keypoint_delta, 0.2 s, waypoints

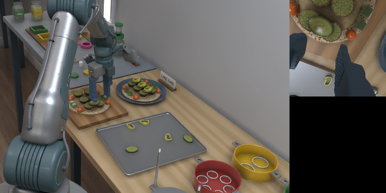R -82 774 1278, 8 99 7, 73 -10 68, 49. Base. Camera 868, 5 52 85, 100 -9 0

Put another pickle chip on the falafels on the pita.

R592496463512500491470500522 B500500500
